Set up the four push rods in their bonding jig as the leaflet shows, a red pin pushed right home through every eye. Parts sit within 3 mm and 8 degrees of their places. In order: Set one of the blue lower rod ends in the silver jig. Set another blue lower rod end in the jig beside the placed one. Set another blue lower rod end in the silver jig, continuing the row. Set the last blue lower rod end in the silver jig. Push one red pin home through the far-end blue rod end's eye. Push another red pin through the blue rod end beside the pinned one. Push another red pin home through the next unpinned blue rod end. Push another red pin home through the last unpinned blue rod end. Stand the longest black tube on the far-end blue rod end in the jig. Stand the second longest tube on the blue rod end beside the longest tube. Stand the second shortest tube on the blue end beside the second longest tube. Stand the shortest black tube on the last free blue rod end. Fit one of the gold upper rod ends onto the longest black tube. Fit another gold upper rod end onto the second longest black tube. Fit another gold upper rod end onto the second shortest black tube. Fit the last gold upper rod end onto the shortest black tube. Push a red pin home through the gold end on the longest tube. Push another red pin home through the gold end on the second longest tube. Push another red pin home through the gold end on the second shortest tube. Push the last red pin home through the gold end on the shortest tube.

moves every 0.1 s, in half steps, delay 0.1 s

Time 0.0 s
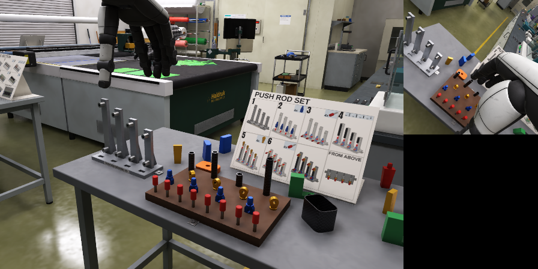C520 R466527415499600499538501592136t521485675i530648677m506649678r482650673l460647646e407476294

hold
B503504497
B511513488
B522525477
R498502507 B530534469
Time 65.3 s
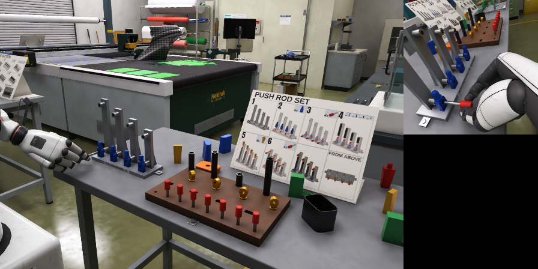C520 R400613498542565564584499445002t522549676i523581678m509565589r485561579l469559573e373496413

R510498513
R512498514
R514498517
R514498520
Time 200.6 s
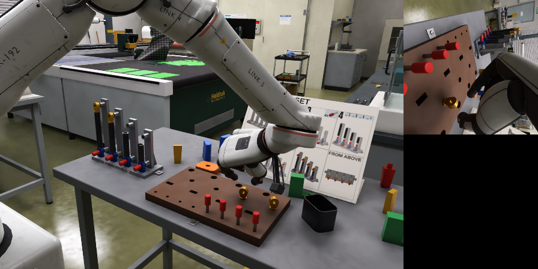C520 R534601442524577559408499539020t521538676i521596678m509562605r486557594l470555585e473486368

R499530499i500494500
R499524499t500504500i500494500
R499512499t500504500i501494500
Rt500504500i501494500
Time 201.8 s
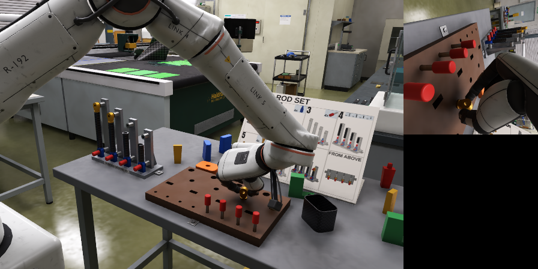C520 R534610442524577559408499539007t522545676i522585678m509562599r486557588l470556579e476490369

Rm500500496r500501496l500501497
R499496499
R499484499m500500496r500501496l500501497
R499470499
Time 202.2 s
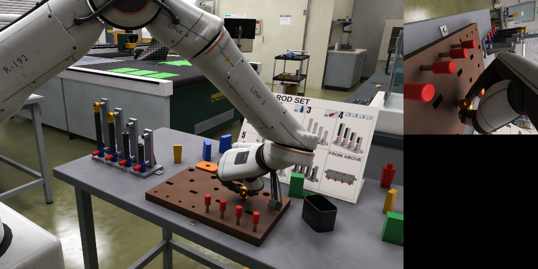C520 R534609442524577559408499539007t522545676i522585678m509562594r486558583l470558575e476490369

R497460500m500501497r499502498l500501498
R496456499
R496454499m500501498r499502499l500501499
R499454499
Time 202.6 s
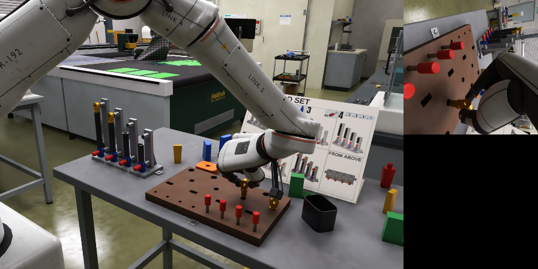C520 R534602442525577559408500539008t522545676i522585678m509563590r486560580l469559573e473486368

R499470499
hold
hold
hold
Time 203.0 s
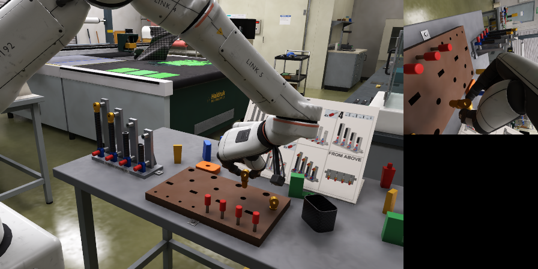C520 R534596442525577559408500539008t521545676i522585678m509564589r485560580l469560572e471483367

R475484498
R449468498500502500500
R425456505500504500500
R411456517500504500500
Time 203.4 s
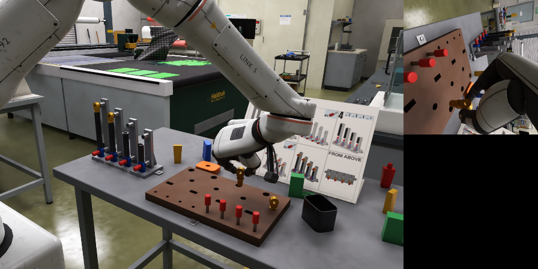C520 R529593442525577559408500539008t521545676i522585678m509564589r485560580l469560572e467478366

R404464530500504500500
R402470538500504500500
R402472541500504503500
R403472542
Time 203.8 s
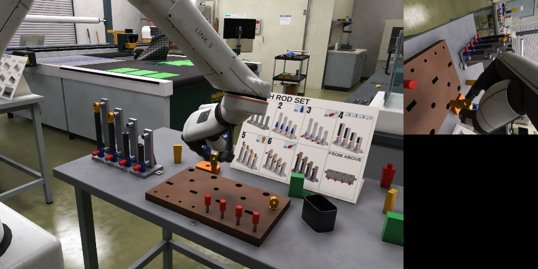C520 R510585448528577558410500543008t521545676i522585678m509564589r485560580l469560572e451467366

R404474541501502501500
R403474542501504501500
R403472542503504503500
R403472542503502503500
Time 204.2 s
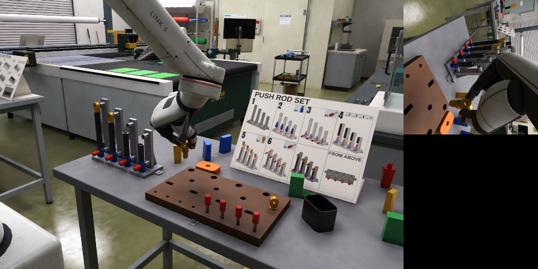C520 R489580457530577556412500547008t521545676i522585678m509564589r485560580l469560572e436460365

R403472542501502501500
R406474542501504501500
R405478547
R405480549503502503500
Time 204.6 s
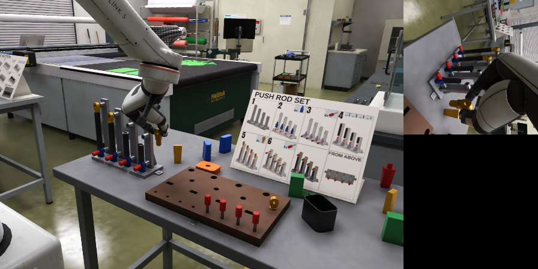C520 R468574466532577555413500550008t521545676i522585678m509564589r485560580l469560572e423456361

R409484554503504503500
R410488558
R422492561503502503500
R434494562503502503500
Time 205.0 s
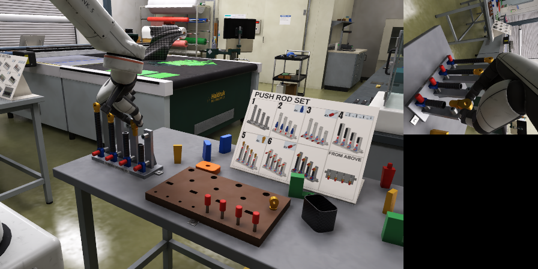C520 R448572478533577554415500553008t521545676i522585678m509564589r485560580l469560572e416454359

R457500564503502503500
R480506561
R494514544503500503500
R499518521
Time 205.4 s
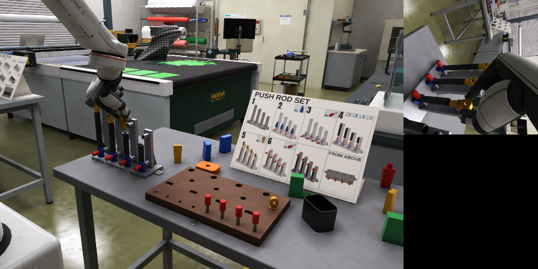C520 R438572491534578553416499555008t521545676i522585678m509564589r485561580l469560572e417456367

R502512507503500500500
hold
hold
hold
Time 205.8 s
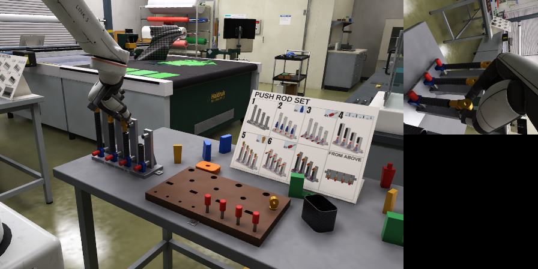C520 R438575495534577553416499555008t521545676i522585678m509564589r485561580l469560572e418457371

hold
hold
R503498497
hold
hold
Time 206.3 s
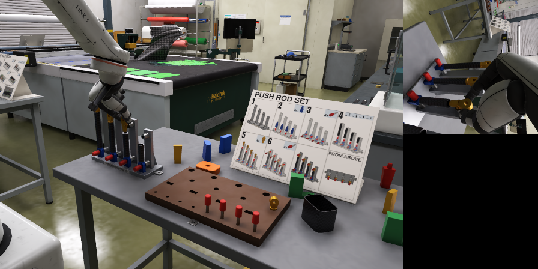C520 R438575495534577554416499555008t521545676i522585678m509564589r485561580l469560572e418457371

hold
R501500499
R503502500501500501500
R501508499
R501512499
R500514497
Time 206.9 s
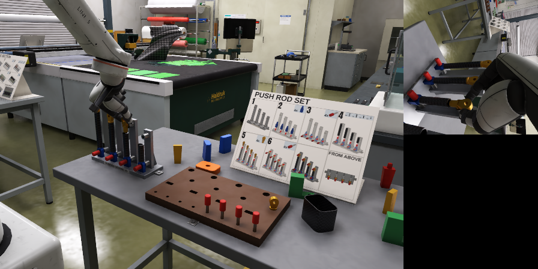C520 R438576495533577554416498555008t521545676i522585678m509564589r485561580l469560572e418457371

R500516497
R500518497
R500516497
R500510497
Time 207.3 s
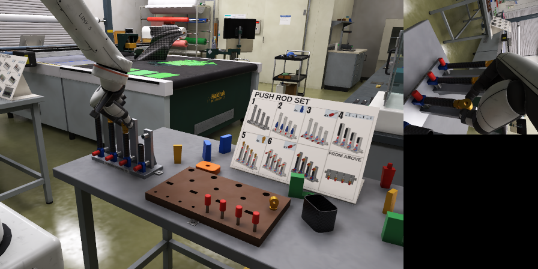C520 R438580495533577554416498555008t521545676i522585678m509564589r485561580l469560572e419458374

Rt502513496r500501499
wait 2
Rt502510498i502489497
Rt501503499i501496499
Rt500499500i500501500
Rt500499500
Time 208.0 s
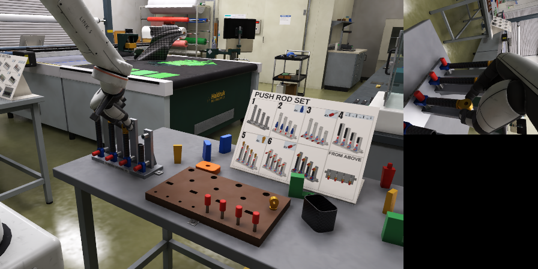C520 R438582495533577554416498555009t521544676i522585679m509564589r486561579l469560572e420459375

Rt500499500i499502500
Rt500498500i499502500
Rt500494500i499507500m500499502r500499502l500499502
R497492492t500489500i499512499m500500503
R487476476t500492500m500498510r500497508l501497507
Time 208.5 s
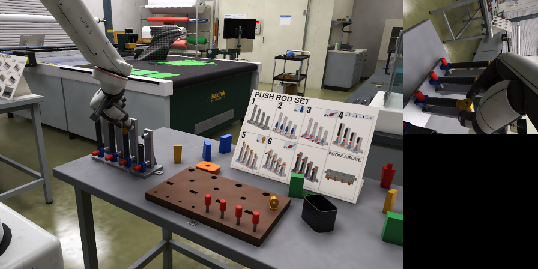C520 R438582495533577554416498555017t521539676i521591679m509563590r486560580l468559573e420459375

R481462459t500497500m500499506r500498506l502496506
R486460445i500501500m500497507r500496506l501498507
R509474436499496501500m500498505r500498505l501500505
R544500434499492501500
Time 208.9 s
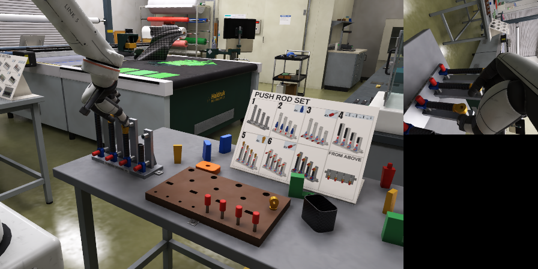C520 R435575486533577555416498554025t521534676i521600678m509560599r486556588l469555581e416455365

R574524435497490500500m499501503r500500503l501500503
R587534436499488499500r500501502
R590534439499488499500m500501502r500501502
R593530445497488500500m500501502
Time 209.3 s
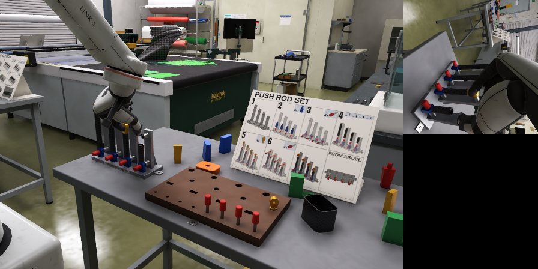C520 R450579472528576558412497547025t521534676i521600678m509560603r486556593l470556585e419455362

R597526452496490499500m500501502
R601520456497490497500m500501502
R601518456499490499500
R603516457499490499500
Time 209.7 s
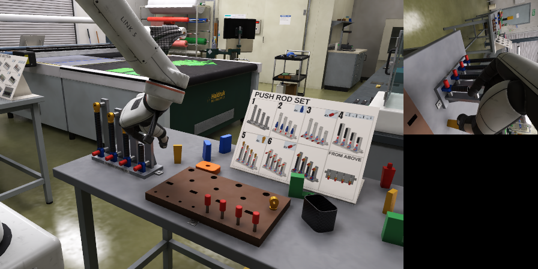C520 R470584462523576560408497538026t521534676i521600678m509561605r486557593l470556585e431458366

R603516460497490497500
R604516462497490497500
R604516459497490497500
R604514459499490499500
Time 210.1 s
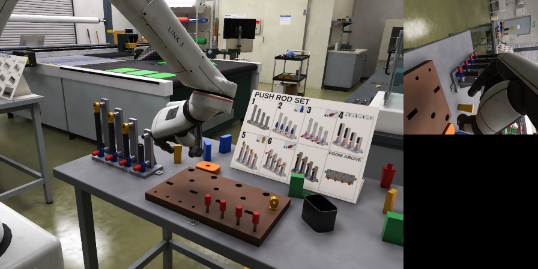C520 R492587454518576562404498530026t521534676i521600678m509561605r486557593l470556585e446465369

R603514460499490499500
R603516460497490497500
R603514460497490497500
R601514459499490499500
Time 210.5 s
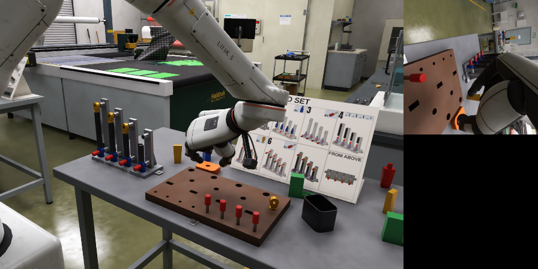C520 R514590446512577563402498521026t521534676i521600678m509561605r486557593l470556585e461475369

R600514460500490497500
R603516460500490497500
R598516462500490497500
R593516465500490497500
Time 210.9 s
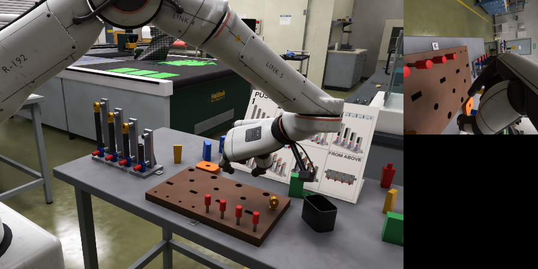C520 R535593437506576564401498512026t521534676i521599678m509561605r486557593l470556585e476490368

R583516466500492497500
R569514472500494497500
R551512479500496497500
R527508490
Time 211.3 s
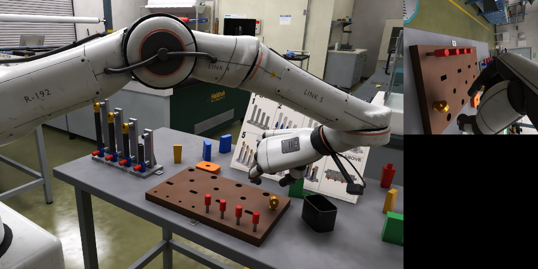C520 R552596431502576565400498504026t521534676i521599678m509561605r486557593l470556585e488509367

hold
R500498500
hold
R499502499t500503500i500497500
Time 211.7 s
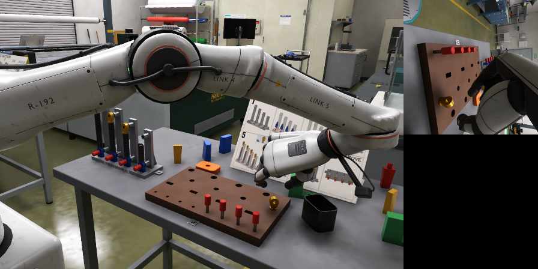C520 R554597430502576565400499505026t521534676i521599678m509561605r486557593l470556585e490515366

R497520500t500504500i500495500
R497538500t500504500
R497542500t500503500i500495500
R499536499t500503500i500495500
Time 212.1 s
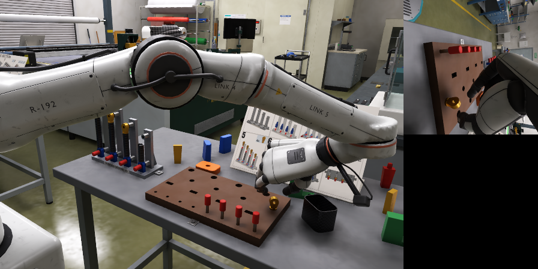C520 R554603430502576564400499505019t521538676i521595678m509561605r486557593l470556585e491517367

R499530499t500503500i500495500
R497522500t500503500i500495500
R497512500t500503500i500495500
Rt500504500i501495500
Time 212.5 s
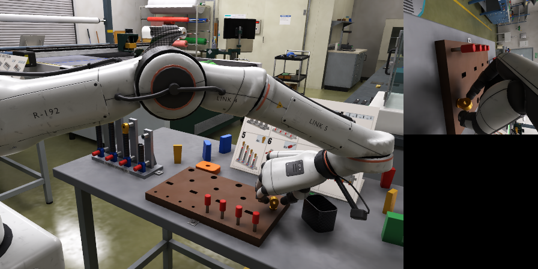C520 R554609430502576565400499505013t521541676i522589678m509561605r486557593l470556585e492521367

Rt500504500i501494500
Rt500504500i500499500
Rt500502499i500496498
Rt500507498i501491497m500500496r500501497l500500497
